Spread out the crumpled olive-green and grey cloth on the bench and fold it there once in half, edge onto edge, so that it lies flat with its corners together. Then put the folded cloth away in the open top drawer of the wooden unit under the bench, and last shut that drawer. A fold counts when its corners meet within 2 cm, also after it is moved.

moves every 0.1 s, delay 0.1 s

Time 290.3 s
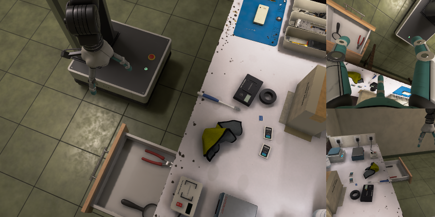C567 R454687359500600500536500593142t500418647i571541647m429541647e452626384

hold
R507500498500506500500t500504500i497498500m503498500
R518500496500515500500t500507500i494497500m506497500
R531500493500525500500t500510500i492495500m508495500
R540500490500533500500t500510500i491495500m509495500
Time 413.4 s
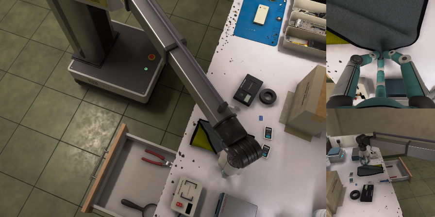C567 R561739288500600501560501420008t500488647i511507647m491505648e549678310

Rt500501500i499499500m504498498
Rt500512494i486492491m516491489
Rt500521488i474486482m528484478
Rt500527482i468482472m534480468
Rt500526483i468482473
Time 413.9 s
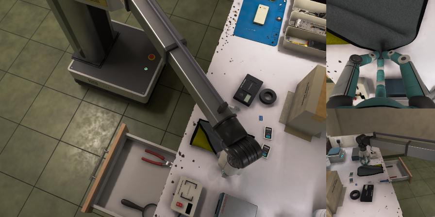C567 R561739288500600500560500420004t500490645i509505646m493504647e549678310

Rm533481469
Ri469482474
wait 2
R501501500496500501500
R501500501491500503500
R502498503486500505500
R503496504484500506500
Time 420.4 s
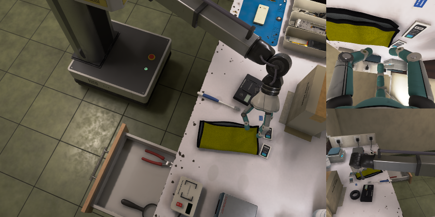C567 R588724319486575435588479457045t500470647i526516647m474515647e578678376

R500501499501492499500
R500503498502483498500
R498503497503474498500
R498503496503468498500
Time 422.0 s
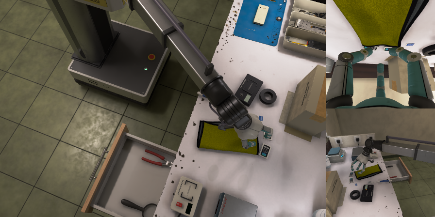C567 R590729314556583494551472582045t500470647i526516647m474515647e542678340

R501513500502499513500
R501515500502500516500
R500515500502500518500
R500513500502500518500
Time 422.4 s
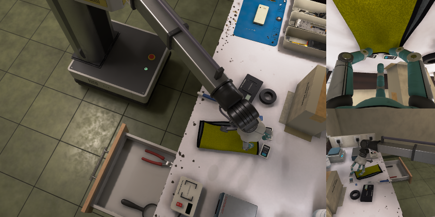C567 R590734314541591496554479581045t500470647i526516647m474515647e549678338

R501511500502500518500
R501509500502500517500
R500506500502500517500t500499500i501499500
R500505500502500517500
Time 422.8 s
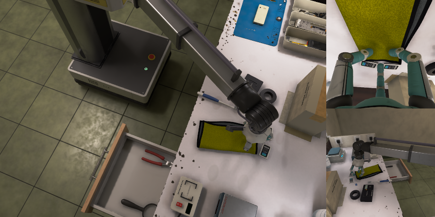C567 R589738315518598498558491581042t500472646i524516646m474515647e562678336

R500504500502500514500
R500503500501500510500t500495502i505498502
R500502499501500505500
R499502499t500494502i507498503
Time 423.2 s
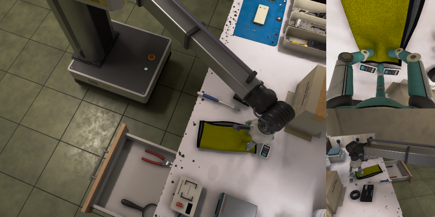C567 R589739315500600500558500581040t500473645i522515645m474515647e573678335

Rt500494502i508499503
Rt500493502i508499503
Ri509500504
Rt500496502i505500503m501499500
Rt500501502i500498502m504498500
Rt500502501i498498501
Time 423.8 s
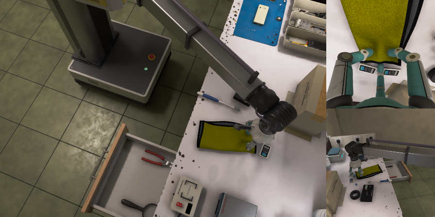C567 R589739315499600500558500581041t500472645i523514645m474515647e574678334

Rt500503501m505498500
Rt500503501i499497501m504497500
Ri499497501m504497500
Rt500497501m504497500
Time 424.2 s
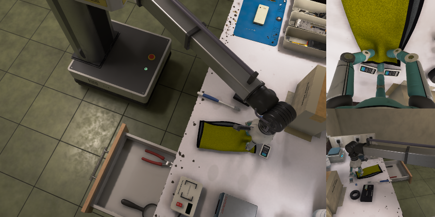C567 R588739315499600500558501581032t500476646i519513645m479512647e574678334

R501502500i499498502m505498500
Rm505498500
Ri502500502m505497500
R501502499500501499500i503502501m505497499
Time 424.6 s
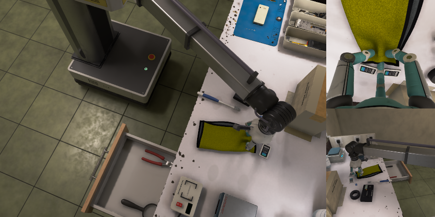C567 R588739315499600500558501581026t500476645i517510645m484510647e574678334

Rm505497499
Rm505497500
Ri503502502
Rm504497500
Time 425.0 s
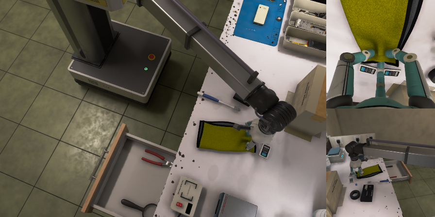C567 R588739315499600500559501581023t500476645i518510645m489507647e574678335

Rm505497499
Rm506497499
Rm506497499
Rm506497499
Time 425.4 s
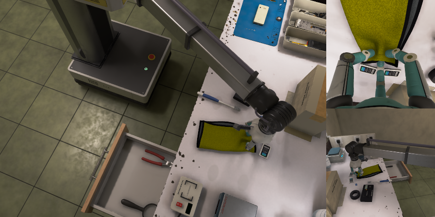C567 R588739315499600500559501581020t500476645i518510645m492504647e574678335

Rm506497499
Rt500501500i499500500m506497496
Rt500512496i486492494m518490487
Rt500521490i475486484m527484474
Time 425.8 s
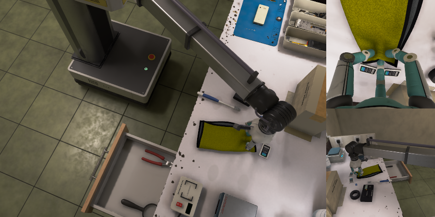C567 R588739315499600500559501581016t500476645i518510644m497501646e574678335

Rt500523488i471484480m529484471
Ri472486481
Rt500519490m528485473
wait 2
R499500499500500494500
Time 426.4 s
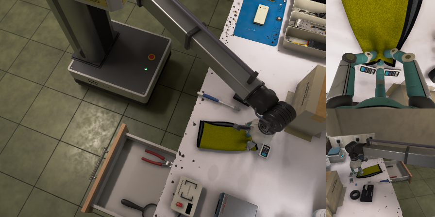C567 R589740315499600500559501581008t500482643i515506643m499499644e574678335

R498499499499500488500i473487482
R497497500498500481500
R497493500497500478500
R496489500497500476500
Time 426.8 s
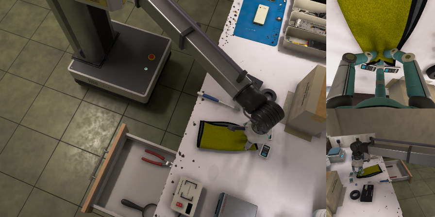C567 R588739315516599498558492581008t500482643i515506643m499499644e566678336

R495485500497500476500
R492481501497500476500
R489478501497500476500t500519490m529485472
R486474502497500476500i473487482
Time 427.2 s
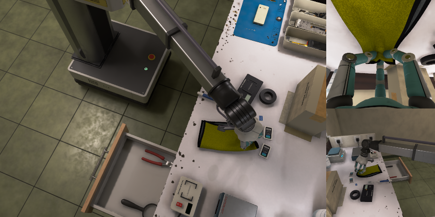C567 R586731315551586495552475582008t500482643i515506643m499499645e542678340

R485471502497500476500
R484468502498500476500
R485467502498500477500
R488471501498500481500
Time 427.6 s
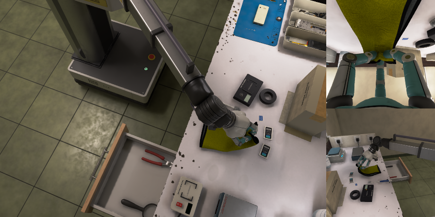C567 R581718315575565492542462582007t500483643i515506643m499499645e523678343

R492478501498500487500
R496488500499500493500
hold
R500499500500500499500
